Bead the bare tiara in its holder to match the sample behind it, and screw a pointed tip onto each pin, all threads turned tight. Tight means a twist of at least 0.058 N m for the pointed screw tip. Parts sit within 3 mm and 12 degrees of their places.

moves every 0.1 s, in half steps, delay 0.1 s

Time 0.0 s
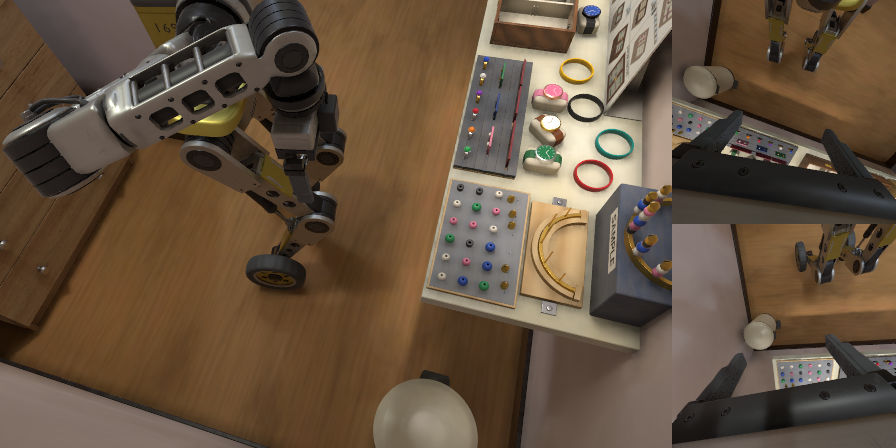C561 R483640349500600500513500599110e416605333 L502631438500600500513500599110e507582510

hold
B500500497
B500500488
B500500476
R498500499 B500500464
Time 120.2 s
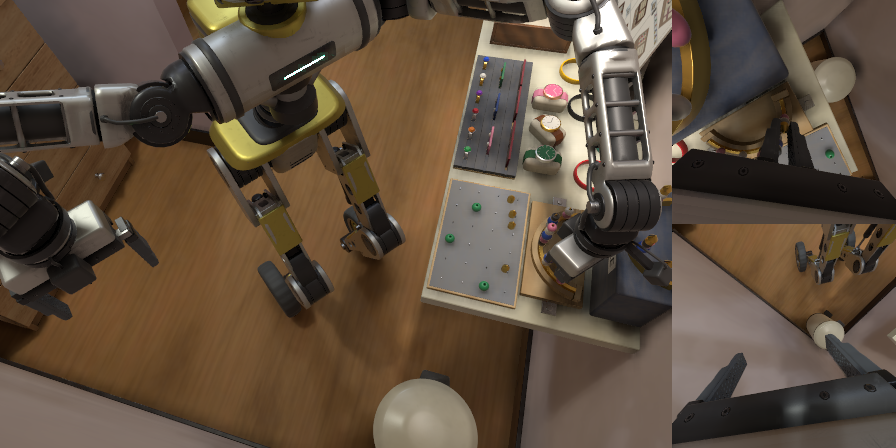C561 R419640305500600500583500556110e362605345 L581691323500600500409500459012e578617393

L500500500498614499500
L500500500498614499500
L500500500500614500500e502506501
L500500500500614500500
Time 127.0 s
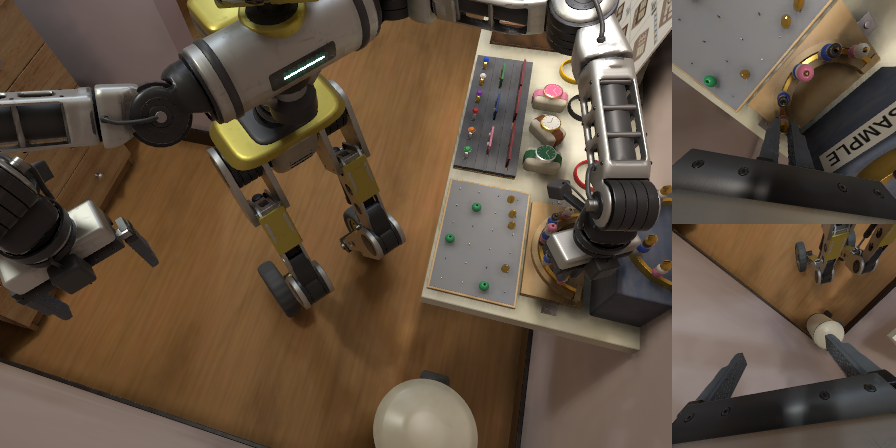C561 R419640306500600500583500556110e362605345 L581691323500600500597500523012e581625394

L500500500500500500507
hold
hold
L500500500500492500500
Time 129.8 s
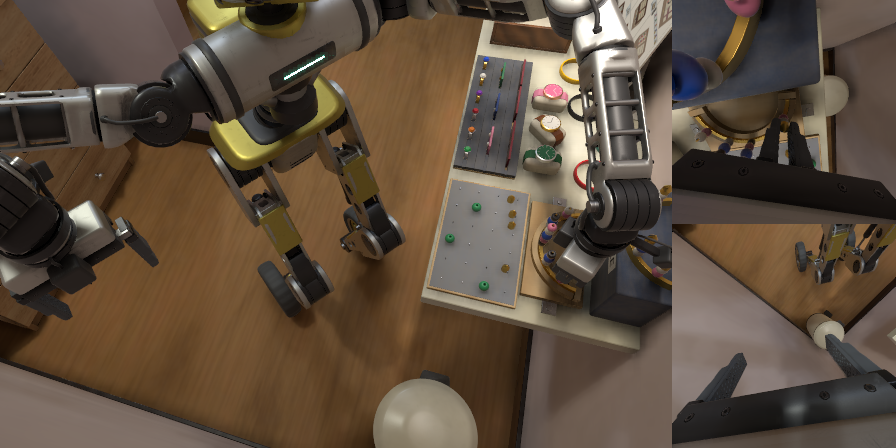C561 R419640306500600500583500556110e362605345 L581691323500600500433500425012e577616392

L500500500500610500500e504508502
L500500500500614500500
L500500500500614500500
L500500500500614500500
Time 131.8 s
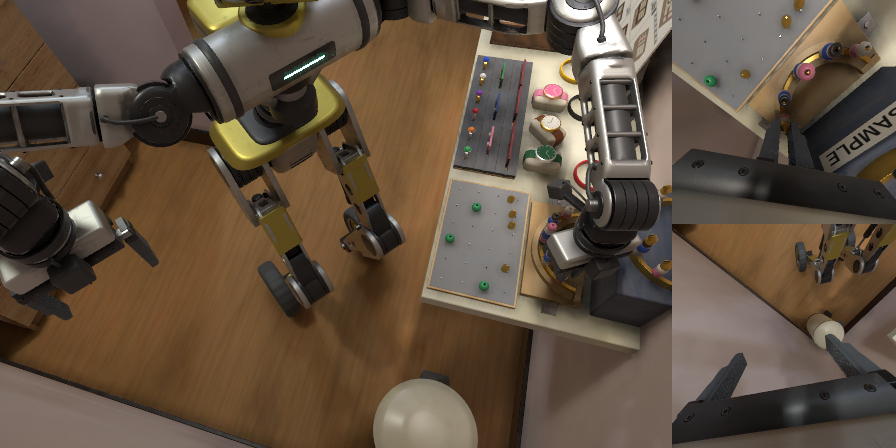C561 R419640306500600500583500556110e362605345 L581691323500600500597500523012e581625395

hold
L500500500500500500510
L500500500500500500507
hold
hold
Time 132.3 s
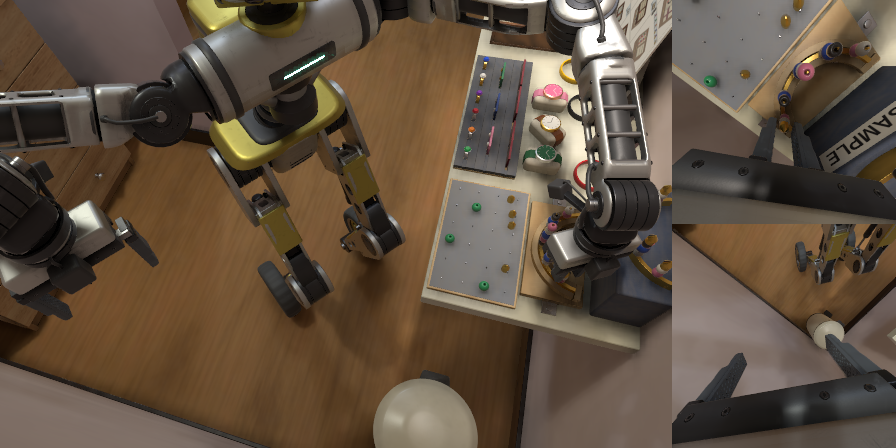C561 R419640306500600500583500556110e362605345 L581691323500600500597500523019e581625394

L500500500500492500500
L500500500500452500500
L500500500500412500500
L500500500500392500500
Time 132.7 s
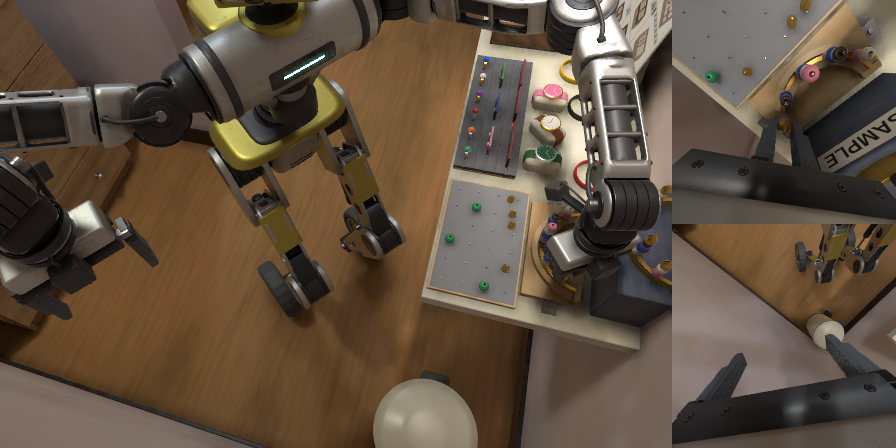C561 R419640306500600500583500556110e362605345 L581691323500600500593500536019e581625394

L500500500500386500500e497490497
L500500500500386500500
L500500500500386500500
L500500500499386502500
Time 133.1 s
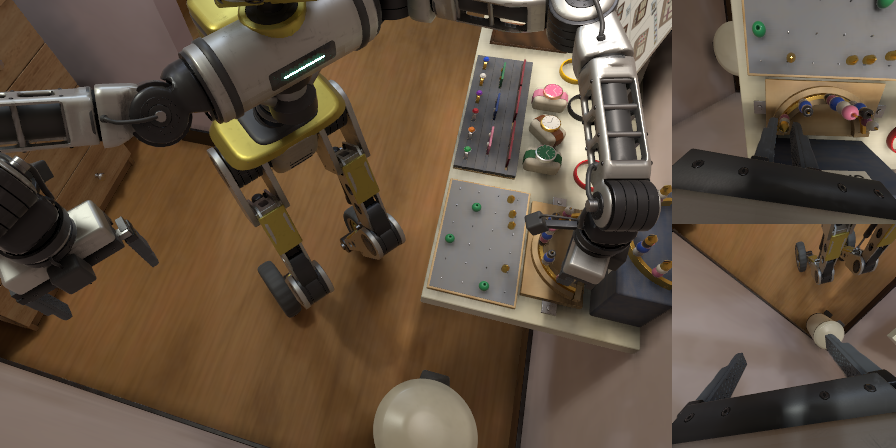C561 R419640306500600500583500556110e362605345 L581691323500600500538500593019e580623394

L500500500500386500500e496488498
L500500500500386500500
L498498499500386500500
L500500500500386500500
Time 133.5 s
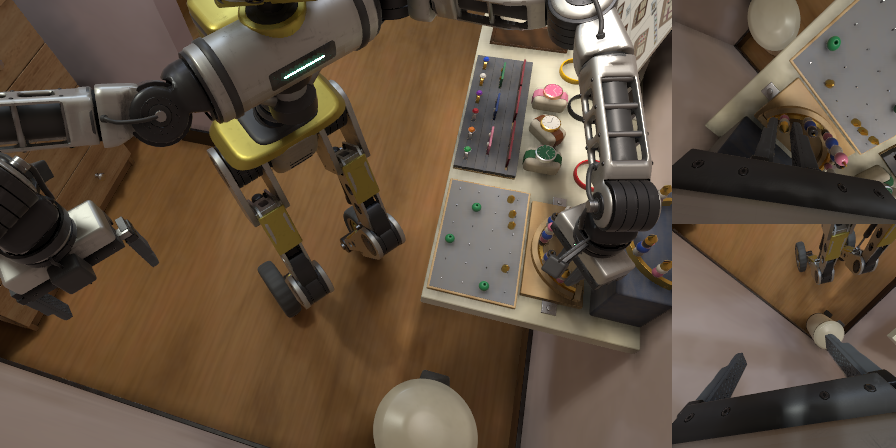C561 R419640306500600500583500556110e362605345 L581691323500600500457500590019e580621394

L500500500500386500500
L500500500500386500500e494486498
L500500500500386500500
L500500500500386500500
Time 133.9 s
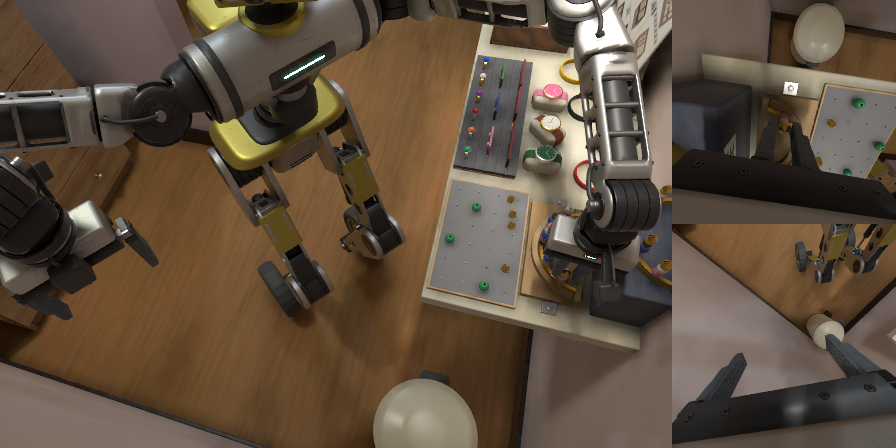C561 R419640306500600500583500556110e362605345 L581691323500600500404500528019e579619393

L500500500500386500500
L500500500500386500500
L500500500500394500481e492484492
L500500500500432500500
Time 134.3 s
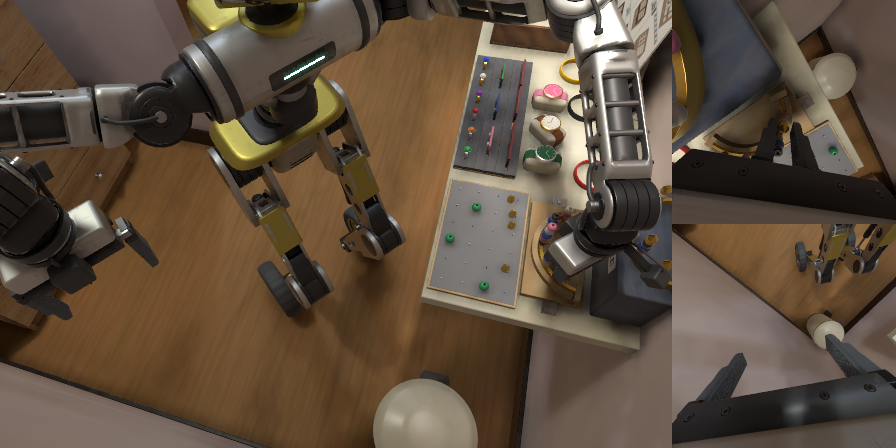C561 R419640306500600500583500556110e362605345 L581691323500600500421500439019e578616392

L500500500500474500500
L500500500
L500500500500508500500
L500500500500548500500
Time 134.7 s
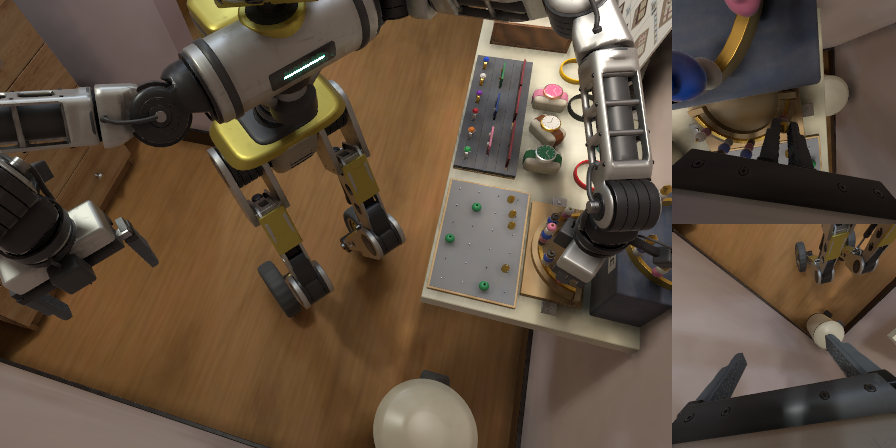C561 R419640306500600500583500556110e362605345 L581691323500600500435500424012e577615392

L500500500500590500500
L502500501500610500500
L502500501498612499500
L500500500498614499500
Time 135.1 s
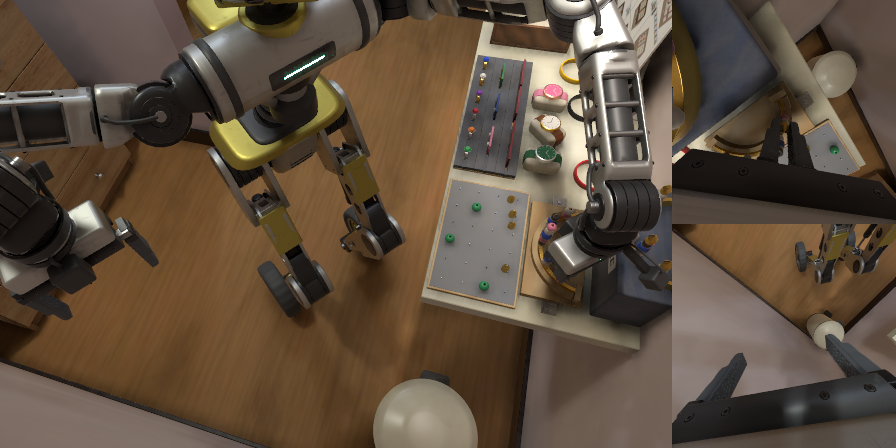C561 R419640306500600500583500556110e362605345 L581691323500600500405500469012e578618393

L500500500500614500500
L500500500500614500500e502506501
L500500500500614500500
L500500500500614500500
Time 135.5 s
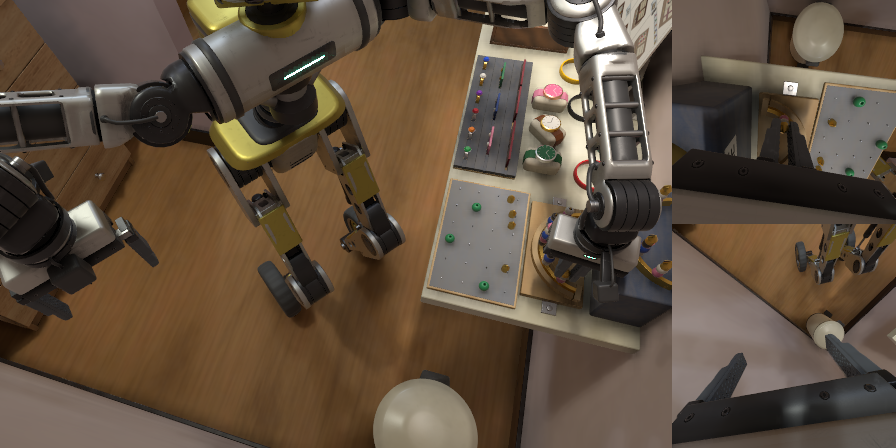C561 R419640305500600500583500556110e362605345 L581691323500600500413500549012e579620394

L500500500500614500500
L500500500500614500500
L500500500500614500500
L500500500500614500500e501502503
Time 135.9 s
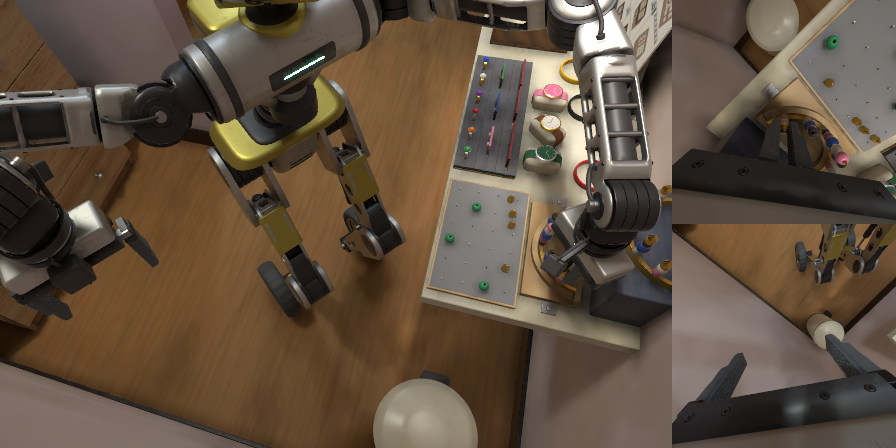C561 R419640306500600500583500556110e362605345 L581691323500600500479500598012e580622394

L500500500500614500500
L500498500500614500500
L500500500500614500500
L500500500500614500500
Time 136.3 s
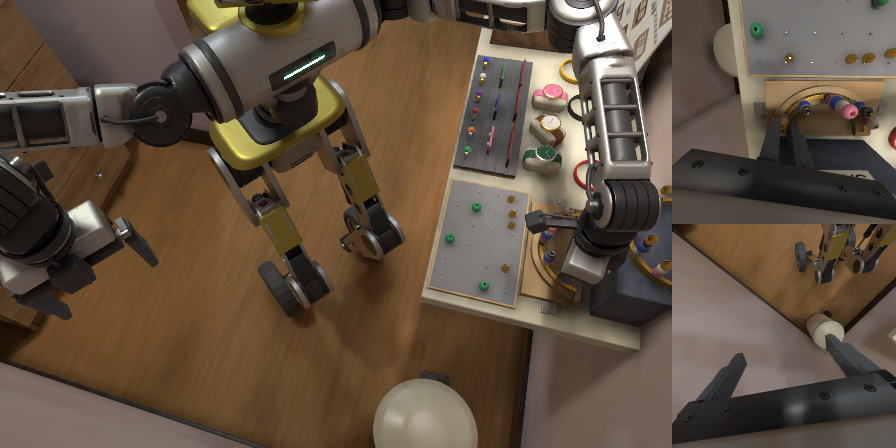C561 R419640306500600500583500556110e362605345 L581691323500600500558500581012e580624394

L500500500500606500500
L500498500500566500500
L500498500500526500500
hold
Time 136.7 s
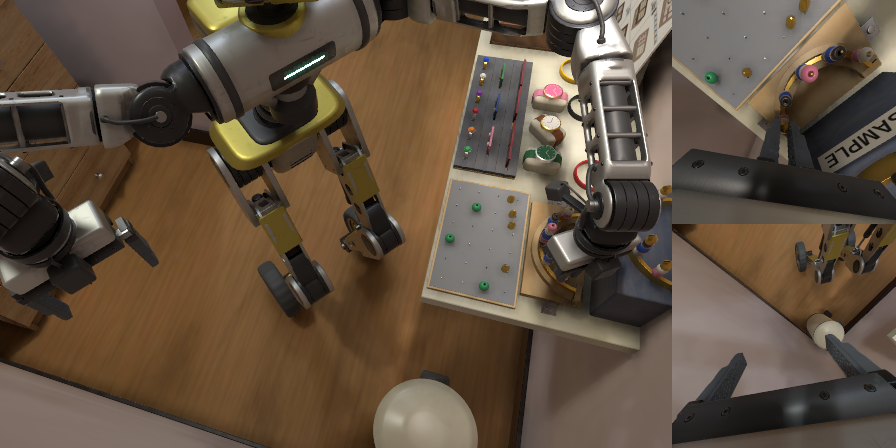C561 R419640306500600500583500556110e362605345 L581691323500600500597500525012e581625394

hold
L501500498500500500510
L500500500500500500507
hold
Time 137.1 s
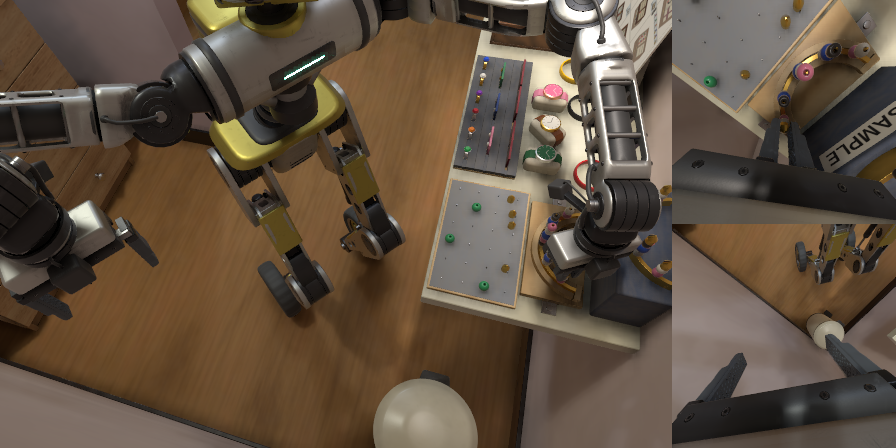C561 R419640306500600500583500556110e362605345 L581691323500600500597500523022e581625394

hold
L500500500500492500500
L500500500500452500500e498492499
L500500500500410500500
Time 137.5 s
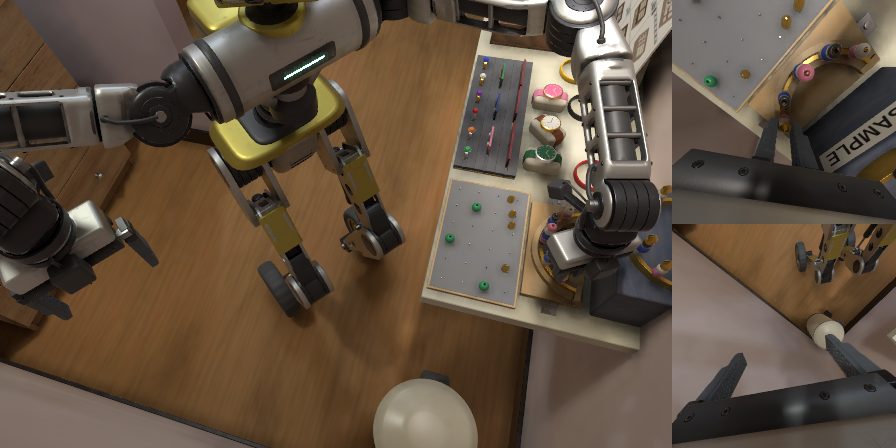C561 R419640306500600500583500556110e362605345 L581691323500600500597500525019e581625394

L501500498500392500500
L500500500500388500500
L500500500500386500500
L500500500500386500500e497488501
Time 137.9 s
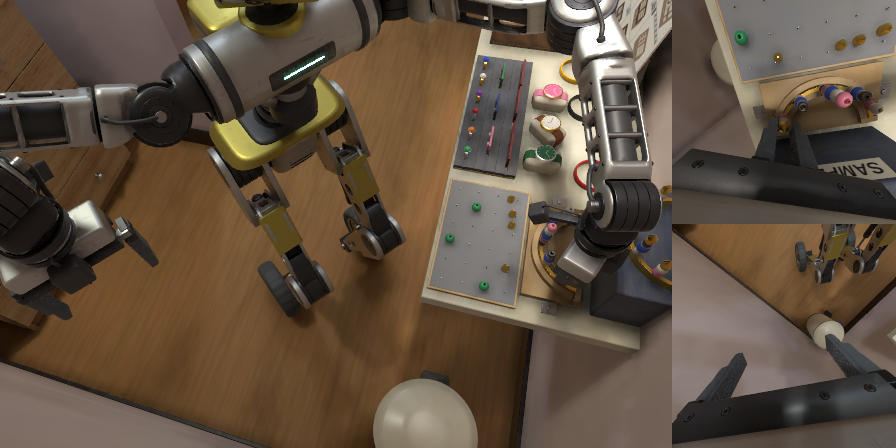C561 R419640305500600500583500556110e362605345 L581691323500600500556500583019e580624394

L500500500500386500500
L498498499500386500500
L498500499500386500500
L500500500500386500500e496488498
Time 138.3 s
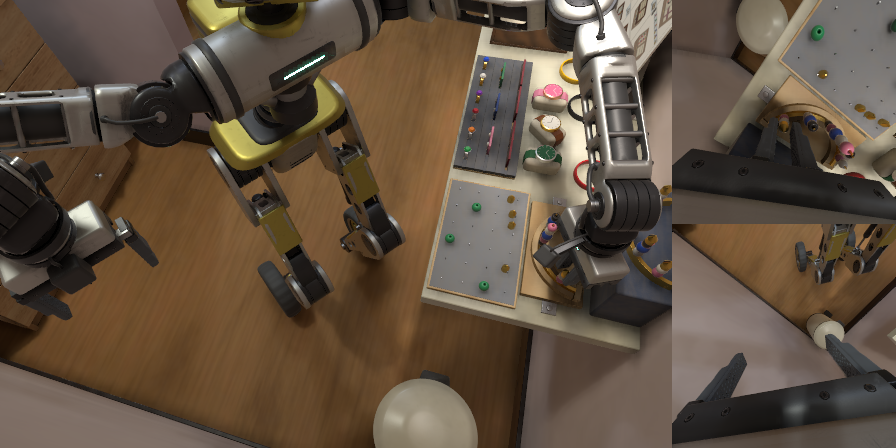C561 R419640306500600500583500556110e362605345 L581691323500600500476500597019e580622394

L502500501500386500500
L500500500500386500500
L500500500500386500500
L500500500500394500500
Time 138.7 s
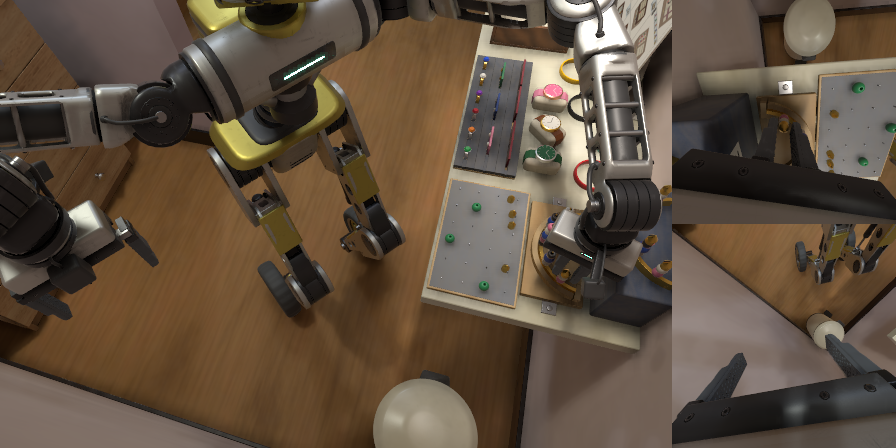C561 R419640306500600500583500556110e362605345 L581691323500600500407500538019e579620393

L500500500500432500500
hold
hold
L500500500500500500481
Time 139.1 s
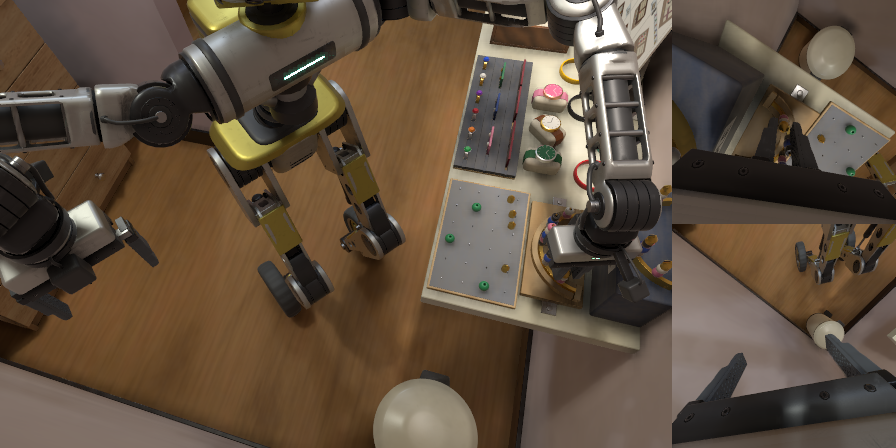C561 R419640306500600500583500556110e362605345 L581691323500600500400500498019e579619393

hold
hold
hold
L500500500500508500500
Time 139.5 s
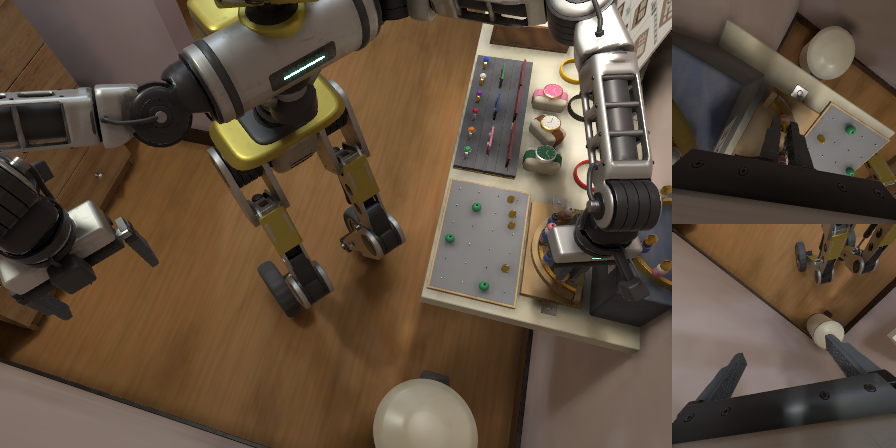C561 R419640306500600500583500556110e362605345 L581691323500600500400500498011e579619393

L500500500500546500500e498496499
L500500500498588499500
L500500500498610499500
L500500500500614500500
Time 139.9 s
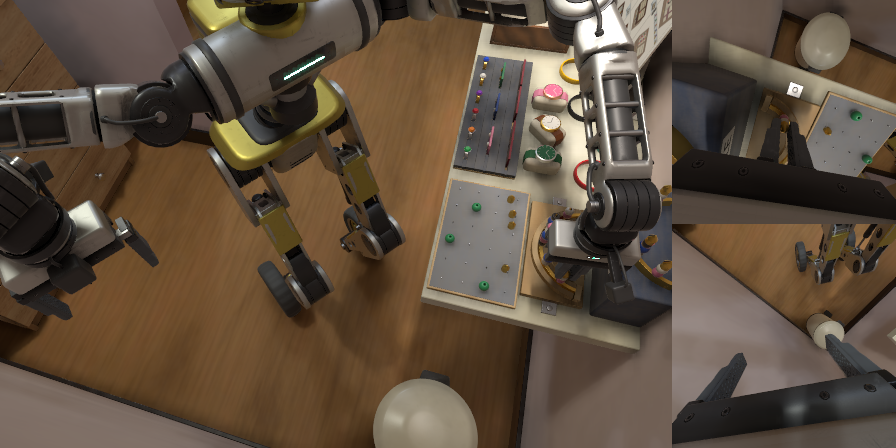C561 R419640306500600500583500556110e362605345 L580691323500600500405500530011e579619393

L500500500500614500500
L503500499500614500500
L501500498498616499500
L501500498498616499500e502502505
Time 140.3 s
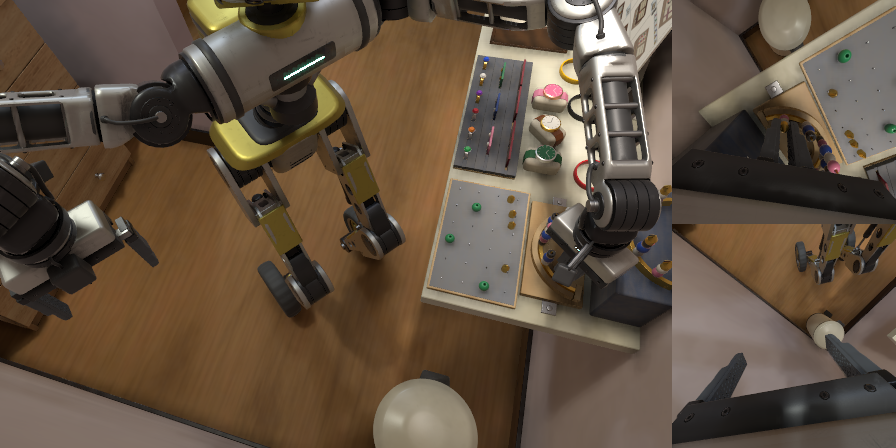C561 R419640306500600500583500556110e362605345 L580691323500600500458500591011e580622394

L500500500500614500500
L500500500501614498500
L500500500500616500500
L500500500500616500500
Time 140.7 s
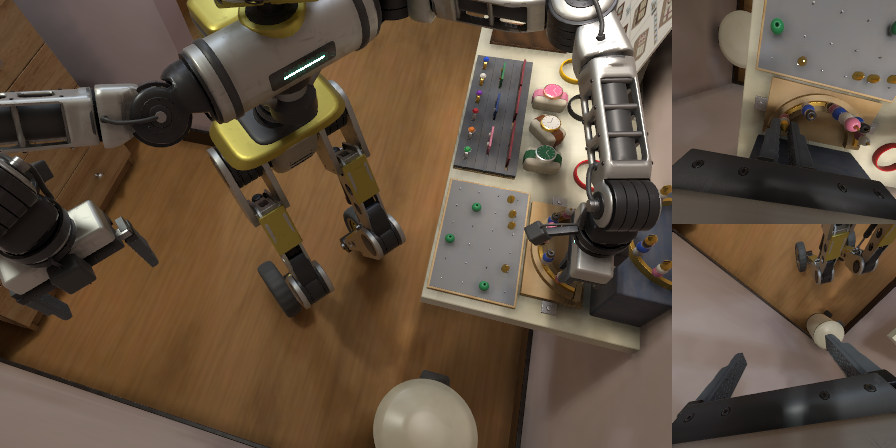C561 R419640306500600500583500556110e362605345 L581691323500600500539500592012e580623394

L500500500500614500500
L502500501500608500500
L502500501500570500500
hold
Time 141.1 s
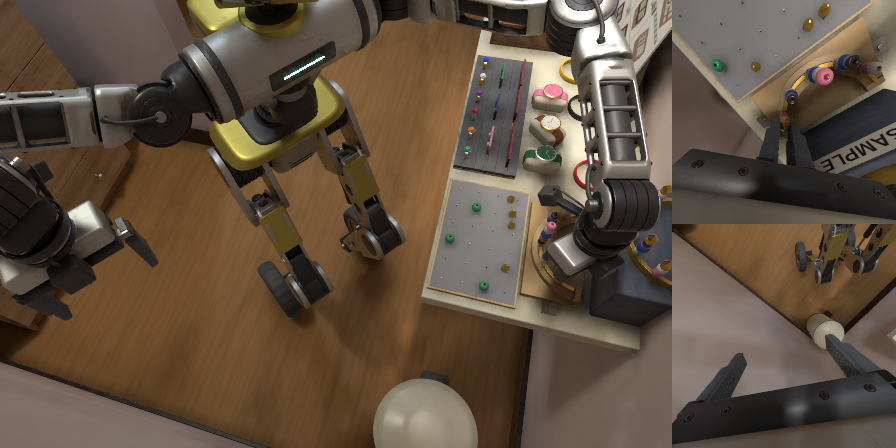C561 R419640305500600500583500556110e362605345 L580691323500600500594500534012e581625394

hold
hold
L501500503501500498510
L501500503501500498508
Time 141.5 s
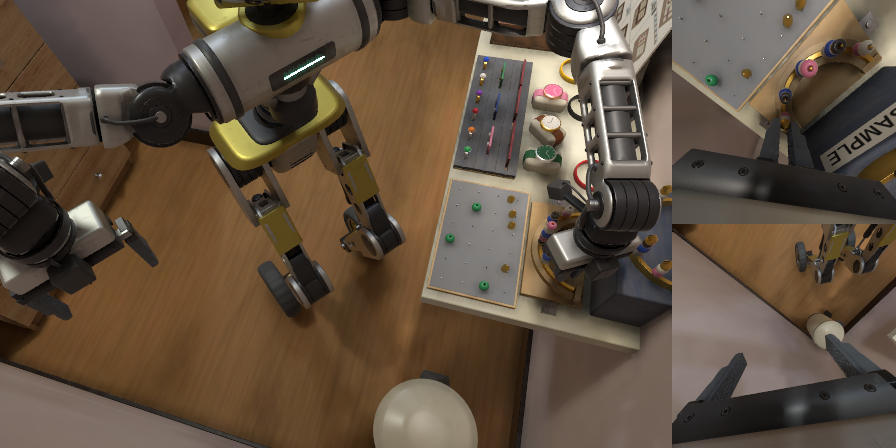C561 R419640305500600500583500556110e362605345 L580691323500600500597500523012e581626395

L500500500500500500500
hold
L498494499e498490499
L499482502
L500462506500492500500
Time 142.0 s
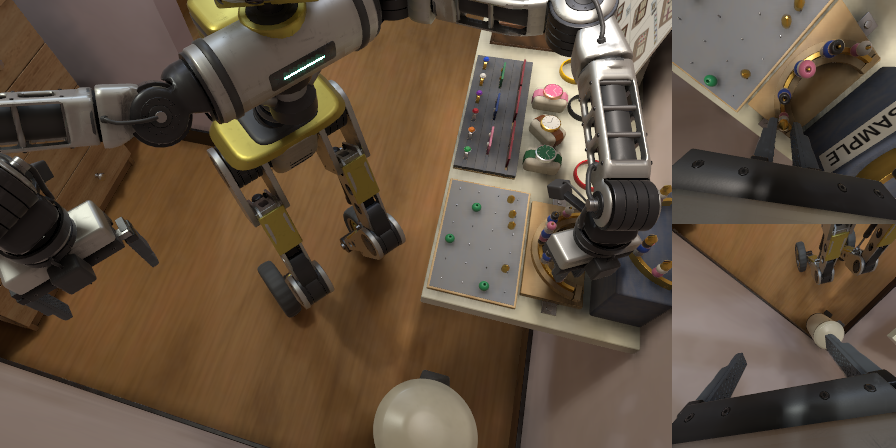C561 R419640305500600500583500556110e362605345 L581691323500600500597500523020e581625395

L496444516500476500500
L491438533500460500500
L485448552500450500500
L481470572500440500500
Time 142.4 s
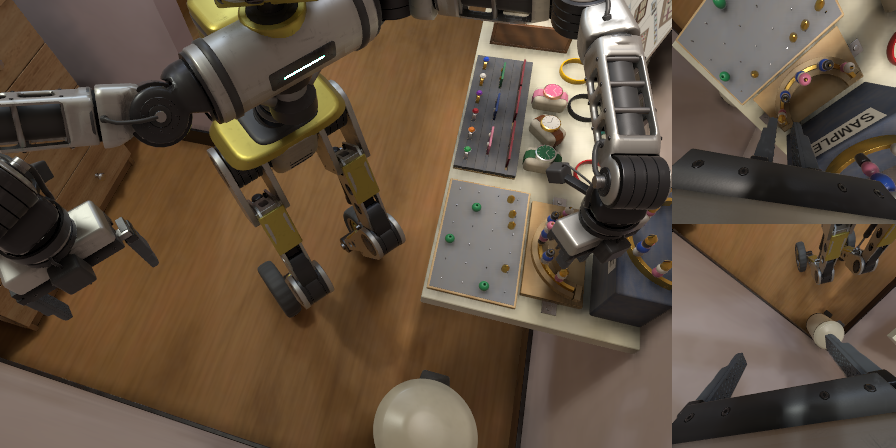C561 R419640305500600500583500556110e362605345 L580680327500600500592500539020e582619399

L477490588501428503500
L473512597501418503500e524490584
L473530597502414501500e519496584
L474546593502416501500e516510576
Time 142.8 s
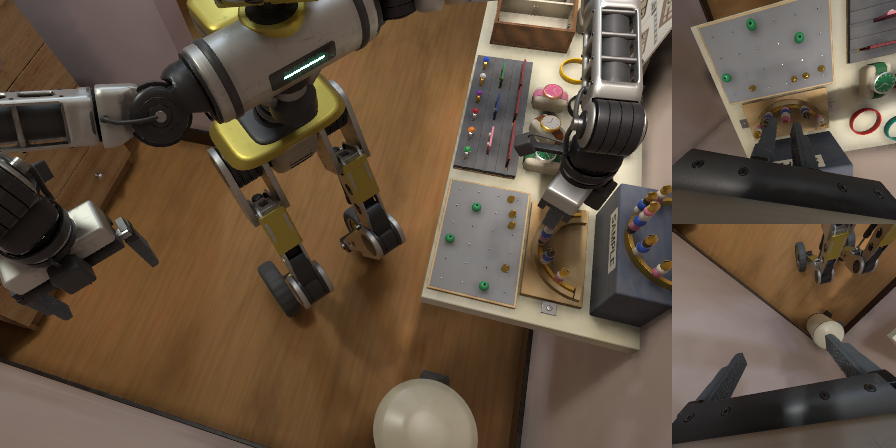C561 R419640306500600500583500556110e362605345 L575677344500600499562500579020e588615415

L477560586500420500500e514518571
L482568570499432502500
L486566548501448503500
L491554527502468501500
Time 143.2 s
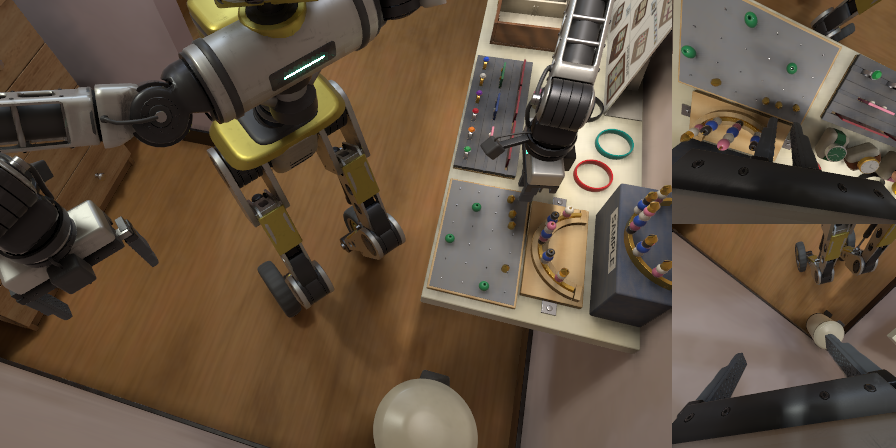C561 R419640306500600500583500556110e362605345 L570689362500600499509501600020e591618430

L495536511500486500500
L498520504500496500500
hold
hold
